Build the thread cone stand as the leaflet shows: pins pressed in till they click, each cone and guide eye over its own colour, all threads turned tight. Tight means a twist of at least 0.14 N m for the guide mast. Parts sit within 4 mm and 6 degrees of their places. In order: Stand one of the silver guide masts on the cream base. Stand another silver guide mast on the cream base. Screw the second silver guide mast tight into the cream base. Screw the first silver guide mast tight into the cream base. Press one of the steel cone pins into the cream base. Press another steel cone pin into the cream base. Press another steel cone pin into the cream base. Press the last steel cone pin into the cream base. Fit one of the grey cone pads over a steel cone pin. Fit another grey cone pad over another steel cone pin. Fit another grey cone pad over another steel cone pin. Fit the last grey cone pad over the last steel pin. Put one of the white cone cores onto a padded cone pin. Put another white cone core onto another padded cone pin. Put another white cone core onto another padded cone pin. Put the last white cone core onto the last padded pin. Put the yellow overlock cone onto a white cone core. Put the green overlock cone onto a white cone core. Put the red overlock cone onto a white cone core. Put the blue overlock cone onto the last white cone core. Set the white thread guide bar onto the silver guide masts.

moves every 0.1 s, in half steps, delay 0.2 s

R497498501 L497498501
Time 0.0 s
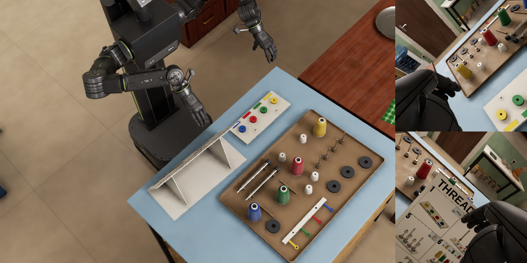C558 R460872504500600500565500424081t513490603i518589604m503590605r489590602l476588586e369822511 L530874578500600500435500576081t513510603i518411604m503410605r489410602l476412586e508822671

hold
Li501500500r500509501l500502501
Lm501500500r500536496l502520506
Li502500500m502500500r502554473l505545497
Lr502545457l506552474
Lr502522461l504534460
Ll502512467
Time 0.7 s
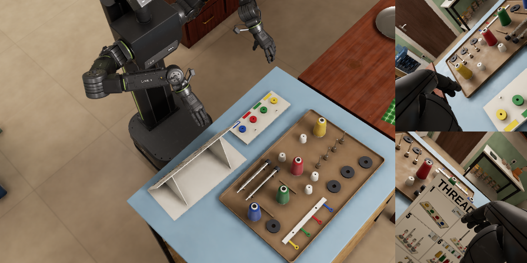C558 R460872504500600500565500424081t513490603i518589604m503590605r489590602l476588586e369822511 L530874578500600500435500576081t513510603i519411604m505410605r490456589l479444590e508822671

Ll500501487
Lr500500498l501500498
R497496501 L497496501r500500498l500500498
R497486501e503488499 L497484501e501486498
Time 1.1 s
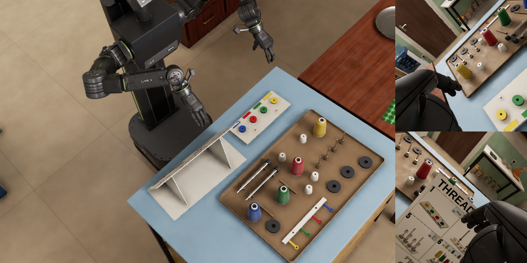C558 R460872504500600500565500424081t513490603i518589604m503590605r489590602l476588586e369822511 L530874578500600500435500576081t513511603i520411604m505410605r491467559l482468552e508822671

R497470501e503472499 L497470501r500500498e501470496
R497454501e503456499 L497452501e501454496
R497440501e502448501 L497440501e499446497
R497436501e501446503 L497436501r500499499e499444497
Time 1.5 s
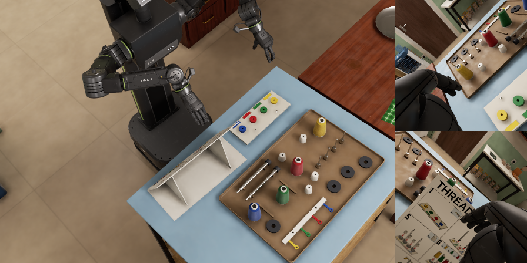C558 R460870504500600500565500424081t513490603i518589604m503590605r489590602l476588586e369820511 L530872578500600500435500576081t513511603i520411604m505410605r491467557l482468551e508820671

R497440501e502448501 L497440501e499446497
R497444501e502448501 L497444501e499446497
R498448499e503450499 L497448501e501448496
R498448499e503450499 L497448501e501448496
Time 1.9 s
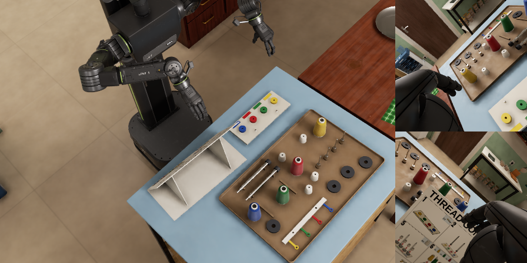C558 R460858504500600500565500424081t513490603i518589604m503590605r489590602l476588586e368808512 L530860578500600500435500576081t513511603i520411604m505410605r491466556l482468550e507808671

R497450501e503450499 L497450501e501448496
R497448501e502450501 L497448501e501448496
R497448501e502450501 L497448501e501448498
R497450501e503450499 L497450501e501448496
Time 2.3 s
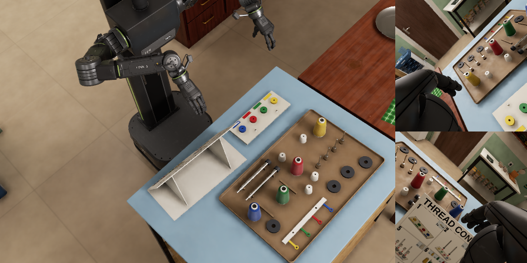C558 R460850504500600500565500424081t513490603i518589604m503590605r489590602l476588586e368799512 L530852578500600500435500576081t513511603i520411604m505410605r491466556l482468550e508799671

R497450501e503450499 L497450501e501448496
R497454501e503452499 L497454501e501450496
R497464501e503458497 L497464501e503456497
hold
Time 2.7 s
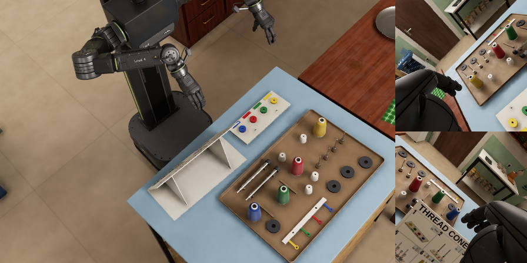C558 R460842504500600500565500424081t513490603i518589604m503590605r489590602l476588586e369793512 L530844578500600500435500576081t513511603i520411604m505410605r491466556l482468550e508793671

hold
hold
hold
hold
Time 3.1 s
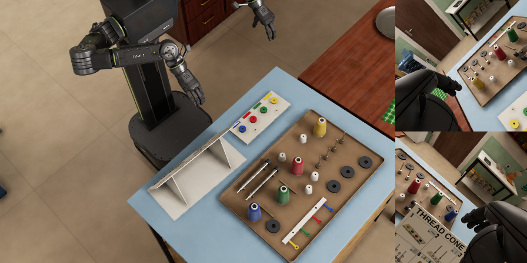C558 R460838504500600500565500424081t513490603i518589604m503590605r489590602l476588586e369787511 L530840578500600500435500576081t513511603i520411604m505410605r491466556l482468550e508787671

hold
B502500499
B508498497
B517496493
B527493489
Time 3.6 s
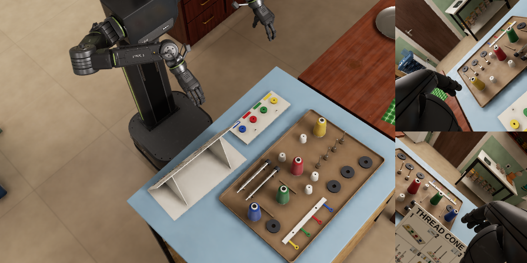C558 R460837504500600500565500424081t513490603i518589604m503590605r489590602l476588586e369787510 L530839577500600500435500576081t513511603i520411604m505410605r491466556l482468550e509787669

B535491486
B542490484
B547489482
B551487480
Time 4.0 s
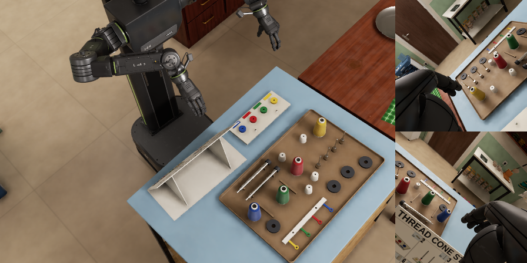C558 R461838487500600500562500421081t513490603i518589604m503590605r489590602l476588586e371787498 L535840558500600500438500579081t513511603i520411604m505410605r491466556l482468550e517787651

B553486478
B554486478
B554487479
B552487480
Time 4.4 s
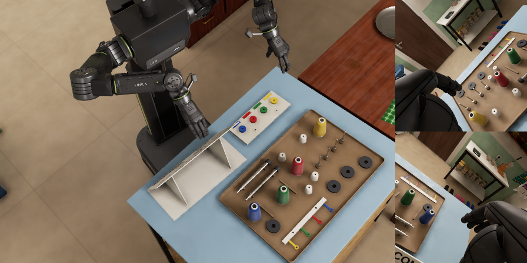C558 R463838462500600500557500418081t513490603i518589604m503590605r489590602l476588586e373787479 L540840528500600500444500583081t513511603i520411604m505410605r491466556l482468550e528787623

B548488481
B542490483
B535492485
B527493489
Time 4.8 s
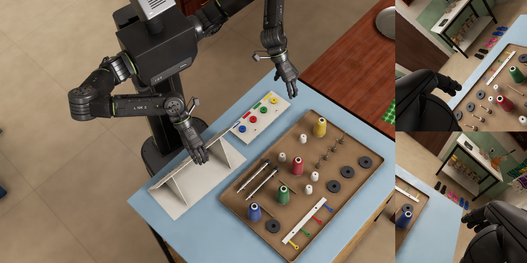C558 R463838439500600500552501415081t513490603i518589604m503590605r489590602l476588586e374787461 L544840500500600500448500586081t513511603i520411604m505410605r491466556l482468550e537787596

B519495493
B510498496
hold
hold
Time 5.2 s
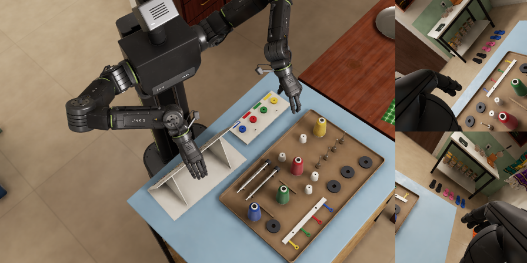C558 R462838429500600500550500413081t513490603i518589604m503590605r489590602l476588586e374787454 L544840488500600500450500587081t513511603i520411604m505410605r491466556l482468550e541787585

hold
hold
L499500496
hold
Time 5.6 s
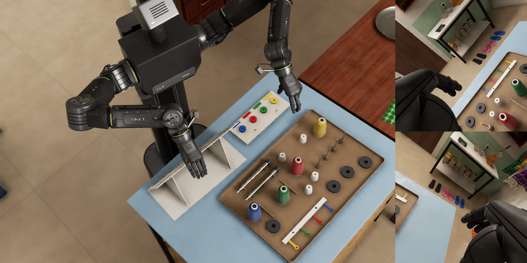C558 R462837430500600500550500413081t513490603i518589604m503590605r489590602l476588586e374787454 L545839490500600500451500587081t513511603i520411604m505410605r491466556l482468550e541787585

hold
hold
hold
hold
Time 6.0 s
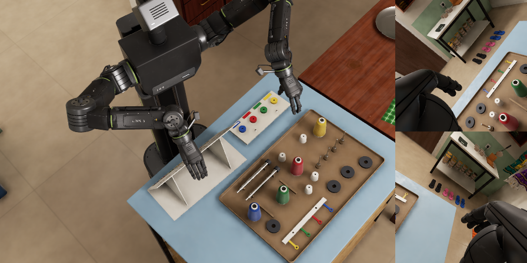C558 R462838430500600500550500413081t513490603i518589604m503590605r489590602l476588586e374787454 L545840489500600500451500587081t513511603i520411604m505410605r491466556l482468550e541787585

hold
Lt500497501i500506501m500503500
Lt500491501i500512501m500509500
Lt500489501i500514501m500512500
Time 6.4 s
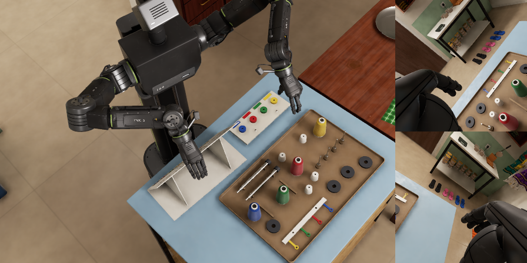C558 R462838430500600500550500413081t513490603i518589604m503590605r489590602l476588586e374787454 L545840489500600500451500587081t513510603i520412605m505411605r491466556l482468550e541787585

Lt500489500i500512500m500512500
Lt500489500i500511500m500512500
Lt500488500i500511500m500512500
Lt500486500i500511500m500512500
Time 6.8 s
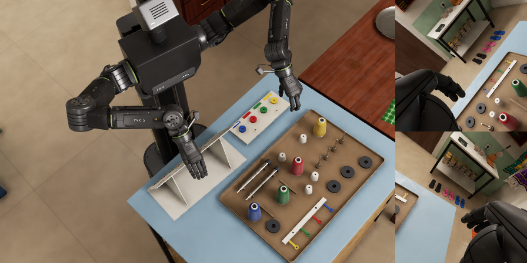C558 R462838430500600500550500413081t513490603i518589604m503590605r489590602l476588586e374787454 L545840489500600500451500587058t513497604i520429605m505425605r491466556l482468550e541787585

Lt500488500i500511500m500512500
Lt500489500i500506500m500507500
Lt500497500i500504500m500505500
Lt500497500m500504500
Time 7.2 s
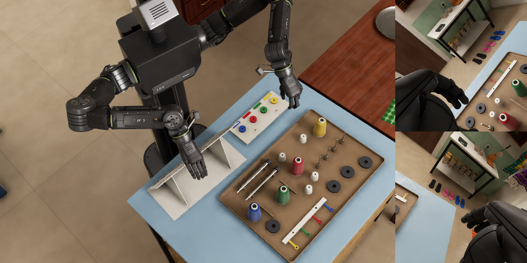C558 R462838430500600500550500413081t513490603i518589604m503590605r489590602l476588586e374787454 L545840489500600500451500587032t513484605i520441606m505438605r491466556l482468550e541787585

Lt500498499i500503499m500502499
Lt501489497i500506498m500505498r500500498l501499498
Lt500497500i500501500m500501500r500501500l500499500
Lt500493498i500503499m500504499r500500499l500499499
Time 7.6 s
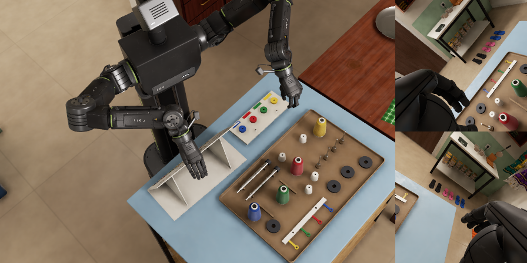C558 R462838430500600500550500413081t513490603i518589604m503590605r489590602l476588586e374787454 L545840489500600500451500587021t513478604i520445605m505443604r491466555l482467550e541787585

Lt499505501i500497501m500498501r500500501l500500501
Lt500504501
hold
Lt500502501
Li500499500
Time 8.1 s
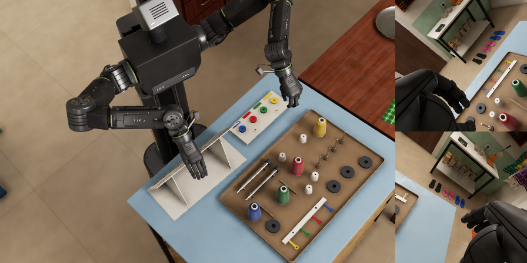C558 R462838430500600500550500413081t513490603i518589604m503590605r489590602l476588586e374787454 L545840489500600500451500587020t513477604i520445605m505444605r492466555l482467550e541787585

hold
hold
L497498503
L495496502
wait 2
L497498503
hold
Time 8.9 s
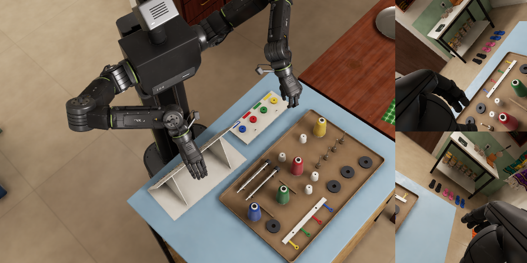C558 R462838430500600500550500413081t513490603i518589604m503590605r489590602l476588586e374787454 L544839489500600500451500587023t513479605i520443605m505443605r492466556l482467550e541787585

hold
L501500503
L510500508500496500500
L524504517497490501500
L542508530497482503500e503514527
L558516545495474507500e503522539
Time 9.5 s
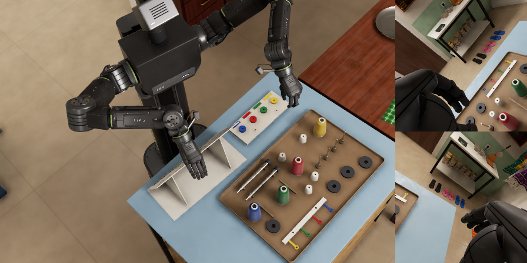C558 R462838430500600500550500413081t513490603i518589604m503590605r489590602l476588586e374787454 L545839490500600500449500586023t513479605i520443605m505443605r492466556l482467550e541788586

L572524558495466509500e502530548
L580538567493460512500e505546555
L581554574495458515500e507558556
L576572577495456519500e510572555
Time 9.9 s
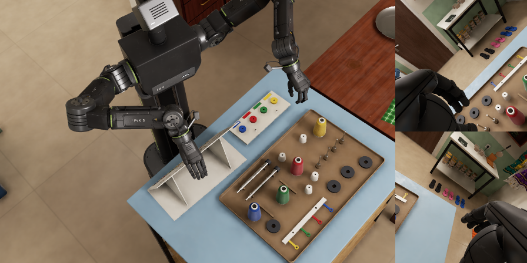C558 R462838430500600500550500413081t513490603i518589604m503590605r489590602l476588586e374787454 L556843497496600496436500577023t513479605i520443605m505443605r492466556l482467550e542794594

L565594573496456524500e511584546
L546614561494458528500e512598538
L522630538495464530500e514614524
Re503502499 L492640505495472532500e520628499
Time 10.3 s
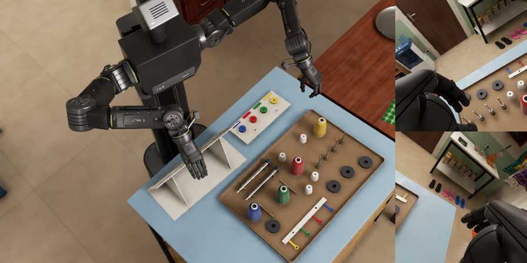C558 R462837430500600500550500413081t513490603i518589604m503590605r489590602l476588586e374787454 L568853508486599491421495561023t513479605i520443605m505443605r492466556l482467550e543804602

L462644469495480532500e525636473
L433640433498490529500e525632443
L407628404500500523500e523620413
L388608382503512516500e521600389
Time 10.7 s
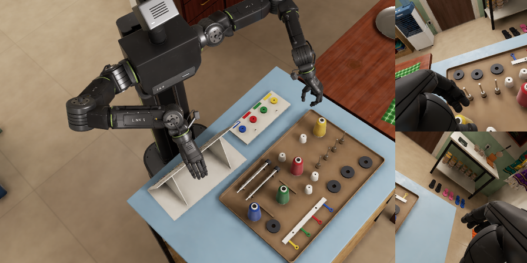C558 R462837430500600500550500413081t513490603i518589604m503590605r489590602l476588586e374787454 L569877511470594483413480546023t513479605i520443605m505443605r492466556l482467550e546824604

L372586372504520508500e518574370
L368564373505524498500e514546358
L373544381504528489500e507520353
L385528394506530479500e502494356
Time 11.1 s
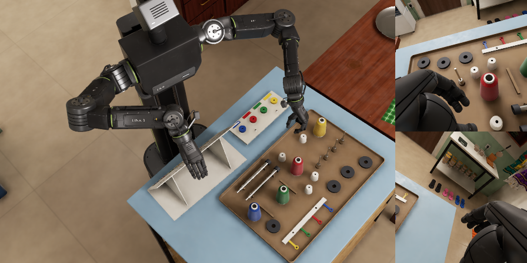C558 R462838430500600500550500413081t513490603i518589604m503590605r489590602l476588586e374787454 L548899490457589486419469550023t513479605i520443605m505443605r492466556l482467550e550845580

L401516409504530472500e494476364
L422506422504528465500e489458373
L442498436503526463500e484450388
L463492448501522462500e481442401
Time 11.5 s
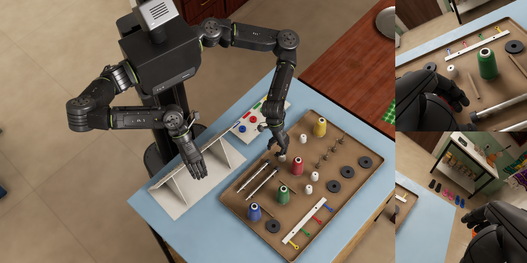C558 R462838430500600500550500413081t513490603i518589604m503590605r489590602l476588586e374787454 L529905471467594496426477563023t513479605i520443605m505443605r492466556l482467550e550842556

L478488460500518464500e480444420
L490486469499514468500e480454437
L496486477499512474500e483464453
L500488483499508480500e485474465
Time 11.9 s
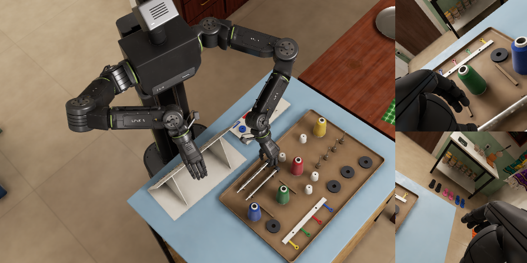C558 R462838430500600500550500413081t513490603i518589604m503590605r489590602l476588586e374787454 L524904462489599500431492572023t513479605i520443605m505443605r492466556l482467550e547833542

Le492480480
hold
hold
L497496501
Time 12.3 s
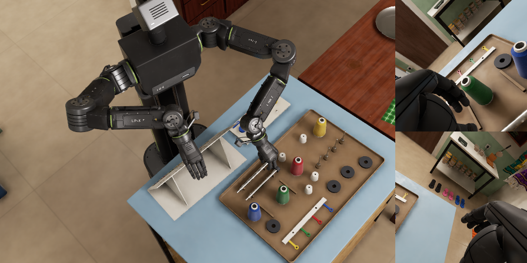C558 R462838430500600500550500413081t513490603i518589604m503590605r489590602l476588586e374788454 L524902459500600500434500575023t513479605i520443605m505443605r492466556l482467550e545829537

hold
hold
L497524497500498500500
L494550493500496500500
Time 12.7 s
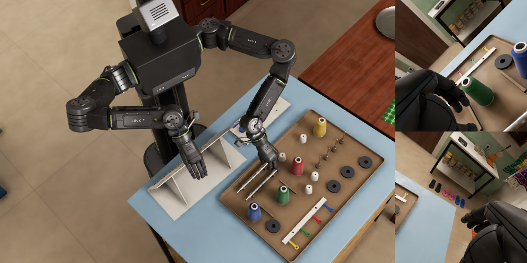C558 R462838430500600500550500413081t513490603i518589604m503590605r489590602l476588586e374788454 L524902459500600500434500575023t513479605i520443605m505443605r492466556l482467550e545829537

L491580490500494500500
L491592490498494499500
L493586495e476550472
L496568499498496499500
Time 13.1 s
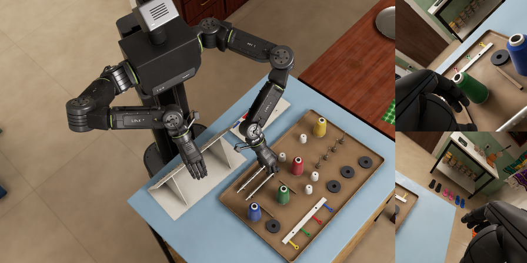C558 R462838430500600500550500413081t513490603i518589604m503590605r489590602l476588586e374788454 L523914457499600500432499573023t513479605i520443605m505443605r492466556l482467550e543836533

L497540501
hold
hold
L499500502
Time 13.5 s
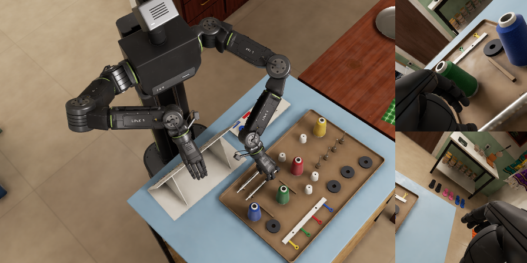C558 R462838430500600500550500413081t513490603i518589604m503590605r489590602l476588586e374787454 L523923457500600500431500572023t513479605i520443605m505443605r492466556l482467550e540841531

hold
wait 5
L501516503
L502536505
L502558505
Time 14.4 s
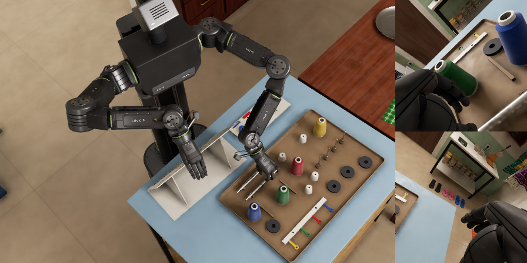C558 R462838430500600500550500413081t513490603i518589604m503590605r489590602l476588586e374787454 L523923457500600500431500572023t513479605i520443605m505443605r492466556l482467550e540841531

L502566507500502500500
L502562505
L501548504
L499528502e487514489
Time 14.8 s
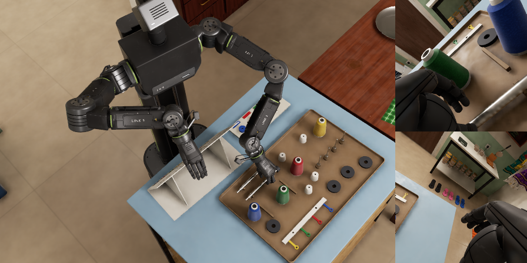C558 R462838430500600500550500413081t513490603i518589604m503590605r489590602l476588586e374787454 L524934457500600500431500572023t513479605i520443605m505443605r492466556l482467550e538848530

Le493504491
hold
hold
hold
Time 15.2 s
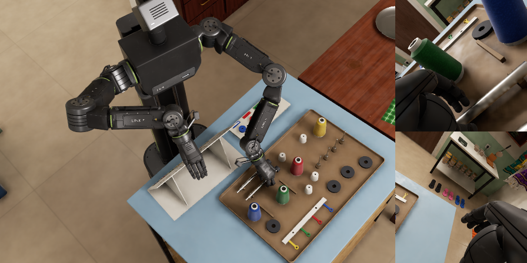C558 R462838430500600500550500413081t513490603i518589604m503590605r489590602l476588586e374787454 L524938457500600500431500573023t513479605i520443605m505443605r492466556l482467550e537850529

Lt500496500i500502500m500502500
Lt500494500i500505500m500505500
hold
Lt500495500i500505500m500505500
Lt500500499i500505500m500505500
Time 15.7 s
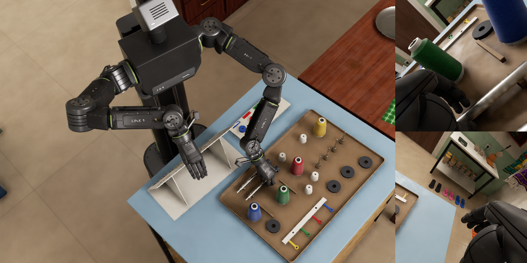C558 R462838430500600500550500413081t513490603i518589604m503590605r489590602l476588586e374787454 L524938457500600500431500573015t513474605i520447605m505446605r492466556l482467550e537850529

Lt500501500i500505500m500505500
Lt500498500i500501500m500500499
Lt501489498i499502499m500502499r500500499l500500499
Lt502481494i499505498m500504498r500500497l500500498
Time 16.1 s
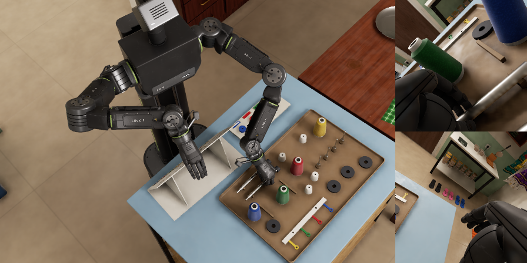C558 R462838430500600500550500413081t513490603i518589604m503590605r489590602l476588586e374787454 L524938457500600500431500573012t513475605i520450606m505450605r492466556l482467550e537850529

Lt502479492i498509496m499508496l501500498
L499494502m499509495l501500498
L499472502i498511496m499510495r500500498l501499498
L501444504495498502500m500510496r500500498
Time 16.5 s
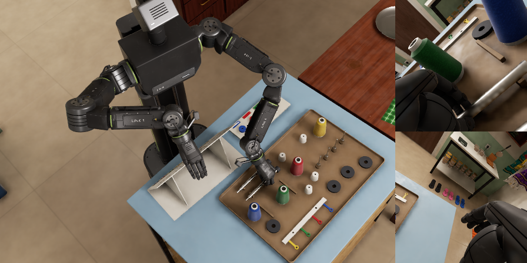C558 R462838430500600500550500413081t513490603i518589604m503590605r489590602l476588586e374787454 L524938458500600500431500573009t513471604i519450605m505450605r492466553l482467548e537850529

L503416516486496510500r500500498l500500498
L507398528475492516500r500500498l500500498e551454570
L512400549467490520500e557458595
L516412566464488523500r500500498l500500498
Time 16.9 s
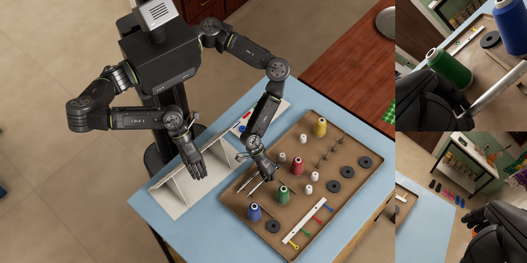C558 R462838429500600500550500413081t513490603i518589604m503590605r489590602l476588586e374787454 L524926459496600493430502571009t513471604i519450605m505450605r492466551l482466546e543844536

L519434582464490523500
L521454589464490523500
L521474593464490523500r500499499l500499499
L521486593464490523500
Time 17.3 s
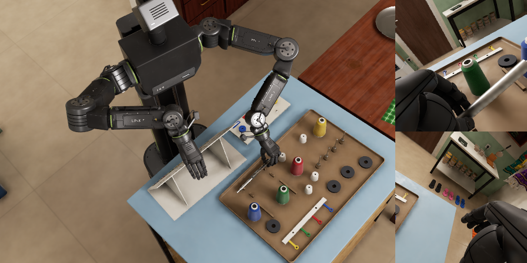C558 R462838430500600500550500413081t513490603i518589604m503590605r489590602l476588586e374787454 L527913471484594471424508565008t513471604i519450605m505450605r492466549l482466544e551840558

L519494583469490521500
L513498569475492516500
L508500543485496512500r500499499
L501500522
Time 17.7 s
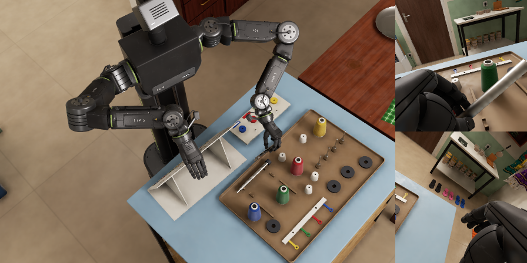C558 R462837430500600500550500413081t513490603i518589604m503590605r489590602l476588586e374787454 L530911485476584452420510559008t513471604i519450605m505450605r492465548l482465543e551841579

hold
hold
L499498502
hold
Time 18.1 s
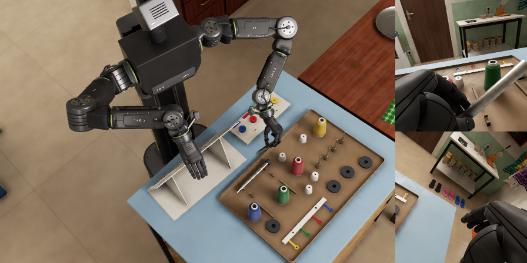C558 R462838430500600500550500413081t513490603i518589604m503590605r489590602l476588586e374787454 L531911487474582450419510558008t513471604i519450605m505450605r492465547l482465543e551841582

L496498501498500499500
L490498498
L482500496497502501500
L475500493497504503500e496518494
L467500490495506502500e494528500
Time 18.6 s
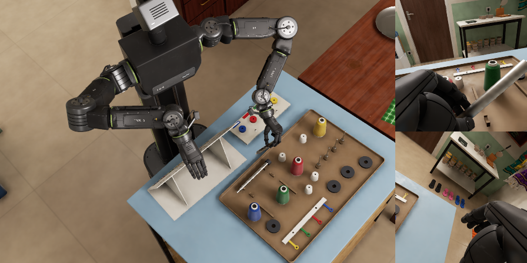C558 R462838430500600500550500413081t513490603i518589604m503590605r489590602l476588586e374787454 L530911487474582449419510558008t513471604i519450605m505450605r492465547l482465543e551842582

L462500488494508504500e490536503
L457498489492508505500e486544503
L457496491491506507500e483548511
L462496494491504507500e480552520
